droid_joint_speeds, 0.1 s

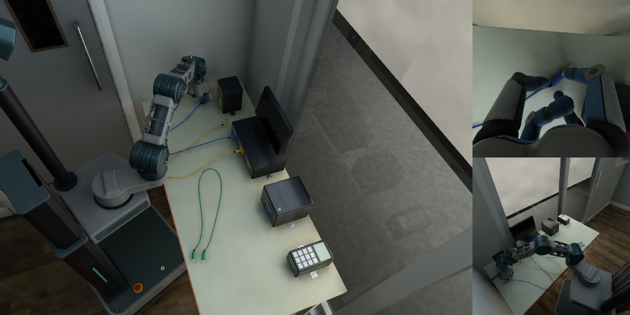R joints 22 -54 51 68 1 54 95, 666 213 832, 12 6 -99, 43 -90 0, 21, tips 0 -20 158, 45 0 158, 0 20 157, 24 0 98. Torso joints 549. Base. Camera -66 -757 2124, 41 38 -83, 74 -67 5

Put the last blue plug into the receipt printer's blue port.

[-0.01, 0.01, 0.07, 0.01, 0.00, -0.09, 0.00, 0.87, 0.000, 0.000, 0.000, 0.000, 0.000, 0.000, 0.000, 0.000, 0.000, 0.000, 0.000, 0.000, 0.000, 0.000, 0.000, 0.00]
